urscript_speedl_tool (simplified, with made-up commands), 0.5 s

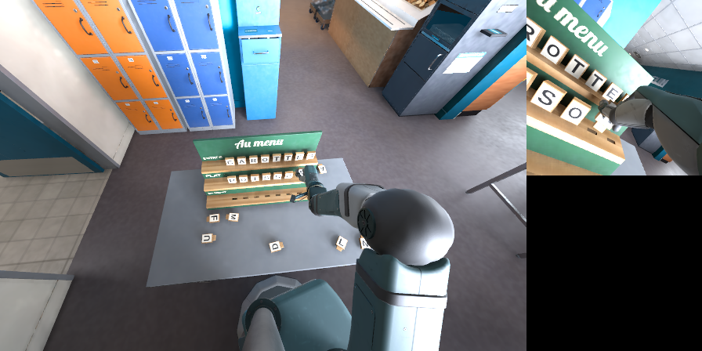R 186 681 432, -3 88 48, 12 -47 87, 0, tips 51 64 108, 21 43 63, 4 50 120. Base. Head 70 58. Camera 828, 0 84 54, 100 0 0

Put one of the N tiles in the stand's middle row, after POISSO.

speedl(in_tool([0.000, 0.016, 0.044, 0.29, 0.01, 0.08]), a=5)
rq_move(255)
set_thumb([0.000, 0.000, 0.000])
set_index([0.000, 0.000, 0.000])
set_middle([0.000, 0.000, 0.000])
set_base([0.000, 0.000, 0.000])
set_head([0.00, 0.00])
